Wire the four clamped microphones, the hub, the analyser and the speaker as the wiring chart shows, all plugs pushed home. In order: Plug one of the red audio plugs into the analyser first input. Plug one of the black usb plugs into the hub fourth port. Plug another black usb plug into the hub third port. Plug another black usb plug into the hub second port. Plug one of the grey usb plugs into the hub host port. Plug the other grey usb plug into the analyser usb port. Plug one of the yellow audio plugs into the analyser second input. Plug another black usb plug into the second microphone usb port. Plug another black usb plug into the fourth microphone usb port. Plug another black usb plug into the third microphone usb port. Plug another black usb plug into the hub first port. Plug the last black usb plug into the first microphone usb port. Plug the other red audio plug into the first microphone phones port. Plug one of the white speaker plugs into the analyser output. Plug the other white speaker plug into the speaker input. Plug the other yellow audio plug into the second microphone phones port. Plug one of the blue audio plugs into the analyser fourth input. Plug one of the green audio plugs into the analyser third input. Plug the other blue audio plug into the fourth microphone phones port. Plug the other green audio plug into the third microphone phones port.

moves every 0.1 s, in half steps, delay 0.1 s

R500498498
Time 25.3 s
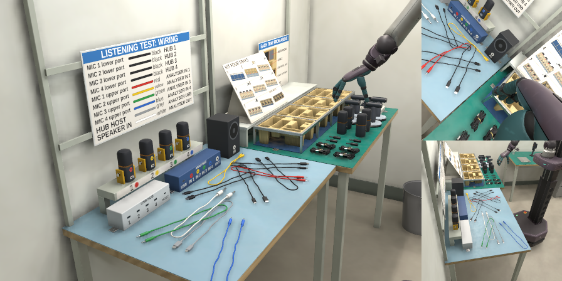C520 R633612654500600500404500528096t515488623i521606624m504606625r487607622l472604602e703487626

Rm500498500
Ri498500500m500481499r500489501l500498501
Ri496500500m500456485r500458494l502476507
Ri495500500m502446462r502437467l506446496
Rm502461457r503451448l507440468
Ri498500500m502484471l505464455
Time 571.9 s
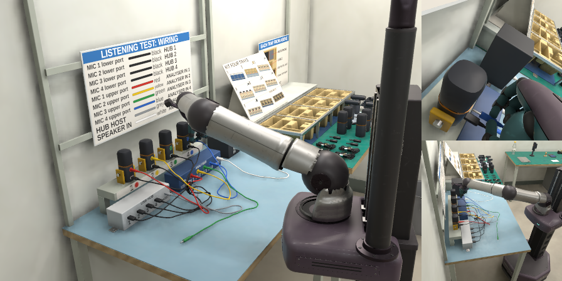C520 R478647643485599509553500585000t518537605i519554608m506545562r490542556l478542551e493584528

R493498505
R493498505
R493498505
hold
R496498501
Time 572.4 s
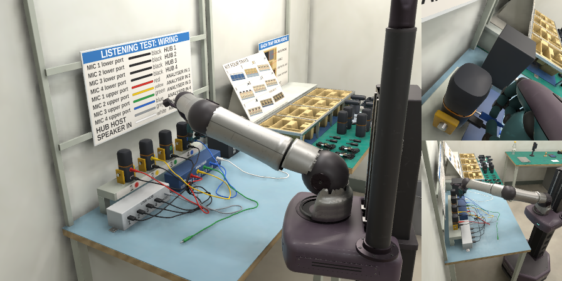C520 R477647644485599509553500585000t518537605i519554608m506545562r490542556l478542551e493585529

hold
hold
hold
hold
hold
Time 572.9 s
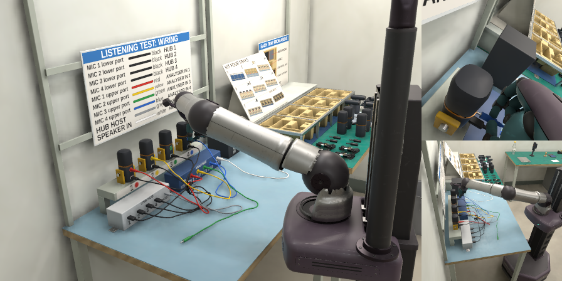C520 R477647645485599509553500585000t517537605i519554608m506545562r490542556l478542551e493585529

hold
hold
R496498499500502500500
R492498500500506500500
R489498502500510498500
R487498503500512500500
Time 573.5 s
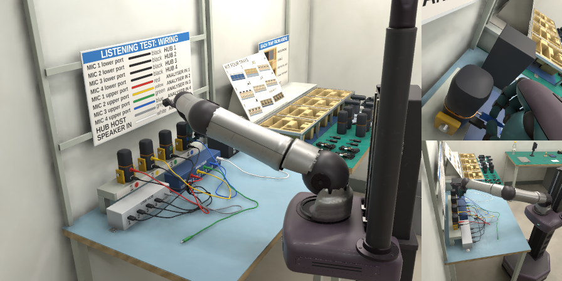C520 R476647645486599509555500584000t517537605i519554608m506545562r490542556l478542551e493587530

R487498503500510500500
R487498505
R484498507
R482498507
R482498507
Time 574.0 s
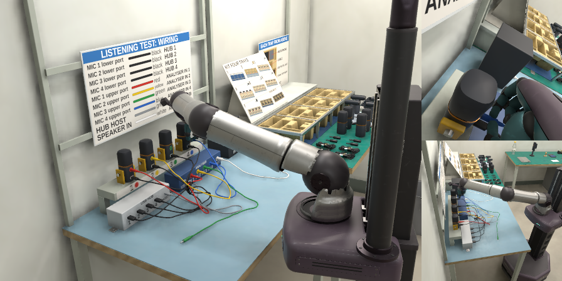C520 R475647645486599510559500580000t515537605i519554608m506545562r490542556l478542551e493589532

hold
hold
hold
hold
hold
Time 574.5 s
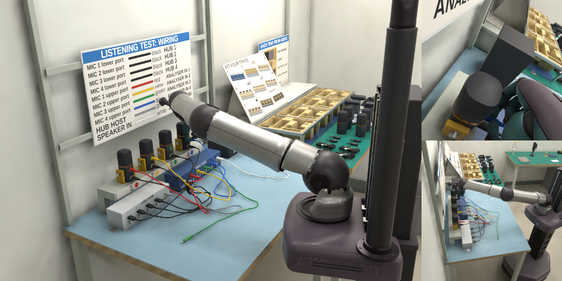C520 R474647646486599510559500580000t515537605i519554608m506545562r490542556l478542551e493590533

hold
hold
R496498499t505514493i504483486
R499498496t504510495i503487490
Rt501504499i501495497
Rt500499500i500501500
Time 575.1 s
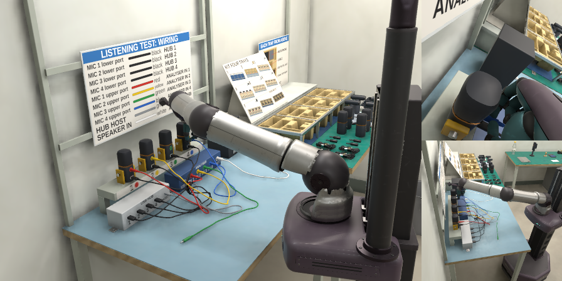C520 R474647646486599510559500581000t515537605i519555608m506545562r490542556l478542551e493589532

Rt499497500i499503500
R500500498t500495500i500504500
Rt501494501i499506500m500499505r500499502l501498502
Rt502498501i499506500m500498507r500498506l501498503
Rt502500501i499503500m500499509r500500505l500498506
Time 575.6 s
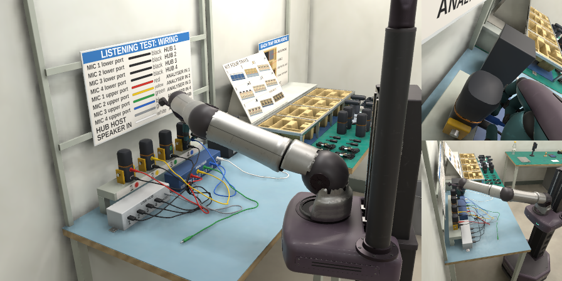C520 R473647646486599510559500581007t516531606i518562608m506543567r490541559l479540553e493589532

R502496498i500500499r500500503l500499505
R506482493t501500500i500499500m500501504r500500502
R513464486500498500500t501498500i500501500r500500502l501500502
R529448467500492500500i500501500r500500502
R548440445500486500500r500500502l500500501
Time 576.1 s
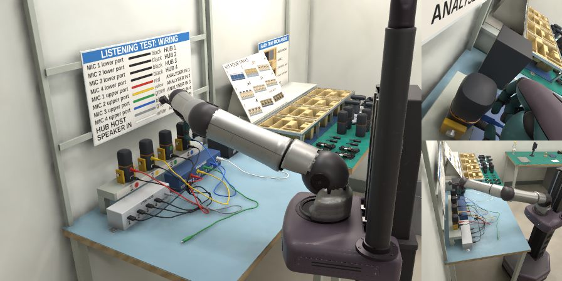C520 R475644645486599510558500581007t517531606i518564608m506543573r490541563l479539558e493587531

R569442414502478500500m500500501l500500501
R580450388502470500500
R577466365500462500500r500499501
R564482348500456500500e567374373
R539500339498452498500e578386377
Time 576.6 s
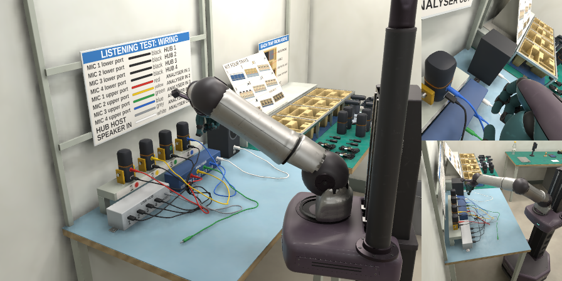C520 R488633626484598508542500591009t518530607i518564608m507543574r490541565l478539560e497566512

R516514332498452498500
R498524332498450498500
R488528332498450500500
R483528333498450500500
R481528333498450500500
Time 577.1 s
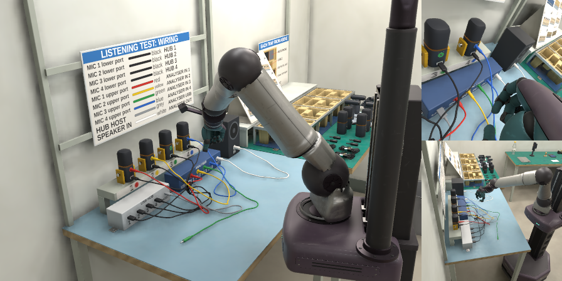C520 R489636592482598502509499600009t518530607i518564608m507543574r490540566l478539560e515545489

R481528333500450500500
R479528332500450500500
R481520335498450500500
R480518339498450500500
R484530368498452500500
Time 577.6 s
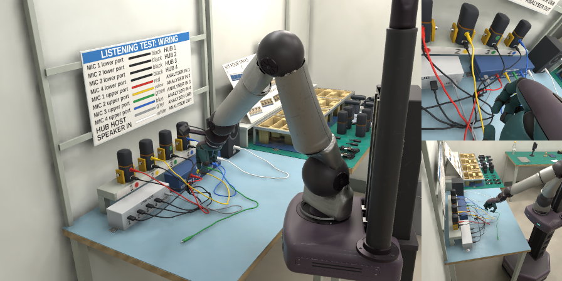C520 R485642558483598496474499597009t518530607i518564608m507543574r490540566l478539560e535535476

R487548397498454500500
R489562426498458500500
R489566447498464500500
R490566457500470500500
R492564462500472502500e461506570
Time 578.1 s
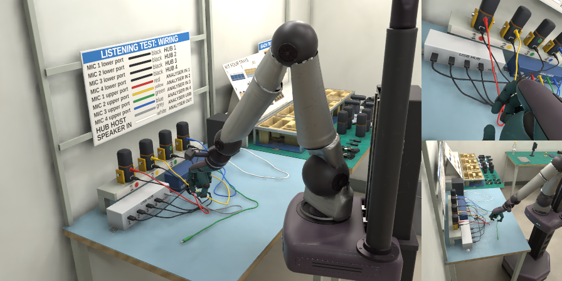C520 R482654539486599491446500584009t518530607i518564608m507543574r490540566l478539560e542531486

R492570460500472502500e447516560
R490574457498470502500e433524556
R492572460498474502500e431528549
R495560466498478502500e439528538
R497540477498486502500e458520526
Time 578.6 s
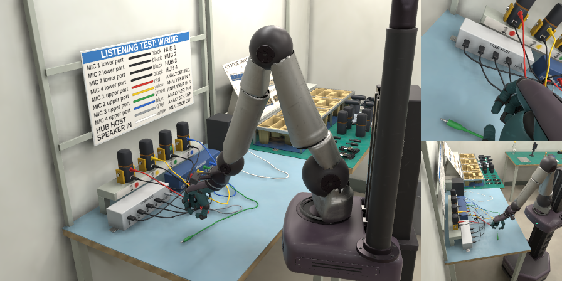C520 R480667532488599489432499573009t518530607i518564608m507543574r490540566l478539560e533535495

Re477512514
R501508496
R502502498
hold
hold
hold
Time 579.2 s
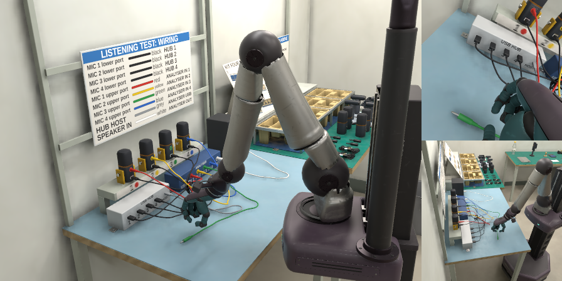C520 R479671529488598488429500570009t518530607i518564608m507543574r490540566l478539560e527537498

hold
R502500502
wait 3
R495510493
R489522485
R481536476
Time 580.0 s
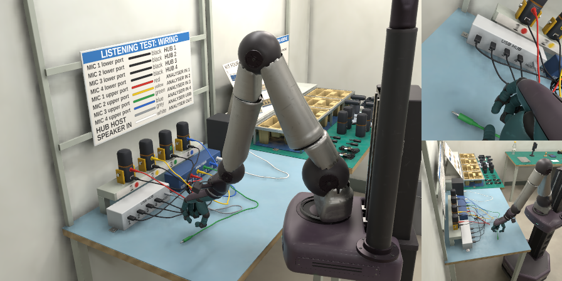C520 R479671529488598488429500570009t518530607i518564608m507543574r490540566l478539560e526538498

R479542473500502500500
R484542480
R490536488
R497524495
R500514498
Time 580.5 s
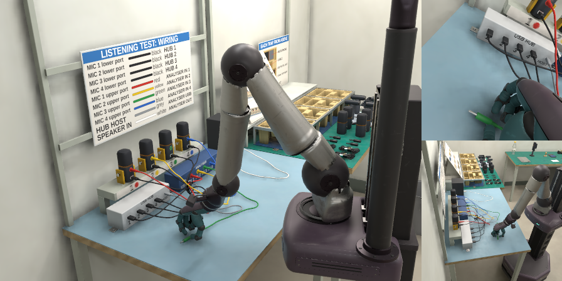C520 R475679525488599488429500571009t518530607i518564608m507543574r490540566l478539560e516544495

hold
R502504500
hold
R502500500t500505500i501495500
hold
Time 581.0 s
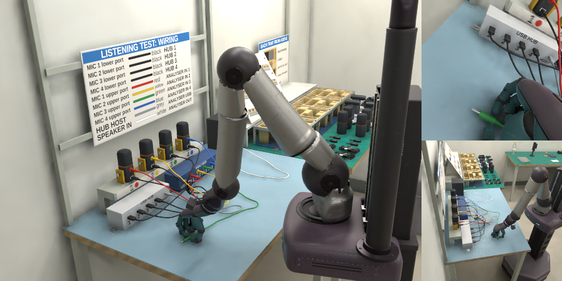C520 R475681525488599488429500571008t518530607i518564608m507543574r490540566l478539560e514546495

Ri500495500
Ri500495500
Rt500501500i500495500
Rt500502500i501495500
Rt500501498i500497498
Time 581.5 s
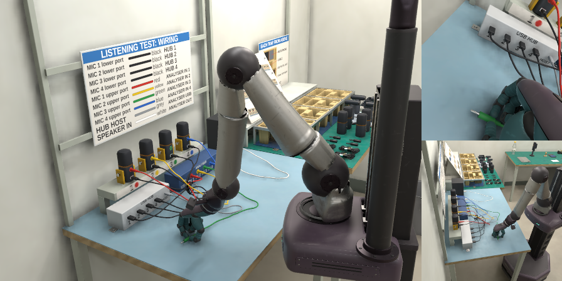C520 R475681525488599488429500571000t518535607i518556608m507543574r490540566l478539560e514546495

Rt501508494i502492494m500500497r500500498l501500498
Rt502514491i503487490r500500497
Rt502515491i503486490m500500497r500500497l501500497
Rt502516492i503485491m500500497r500500497
R502494500m500500497r500500497l501500497
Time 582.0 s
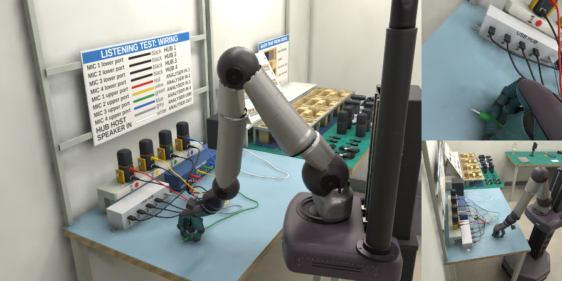C520 R475681525488599488429500571000t518537605i519555607m507544571r490540563l479539557e514546495

R502490500m500500497r500500497
R502480500i504484489m500500497r500501497l500500498
R502472500m500500497r500501497l500500498
R502458500
R502450500m500500497r500501498l500501498
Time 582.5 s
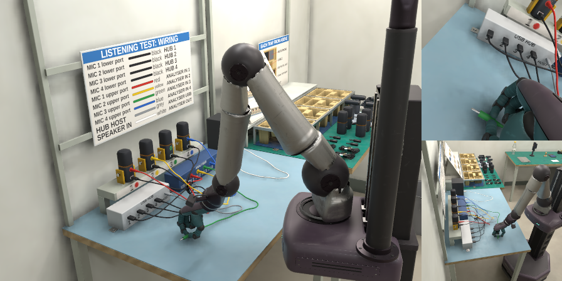C520 R475678525488599488429500571000t518537605i519554608m507544566r490541558l479539553e517544494

R502460500
R502476500
Rm500501499r499501499l500501499
R502496502
hold
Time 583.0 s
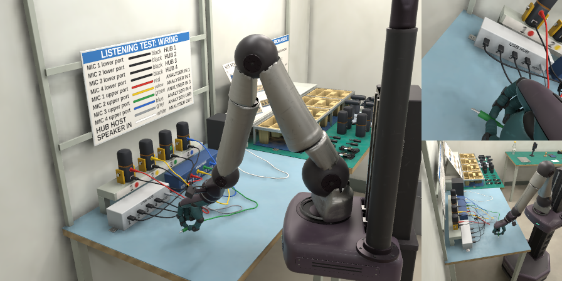C520 R475672525488599488429500571000t518537605i519554608m507545563r490542556l478541551e524539493

hold
R509482514500508500500
R519462526500520500500
R531436545500534500500
R540418555500542500500
R540414561498546500500
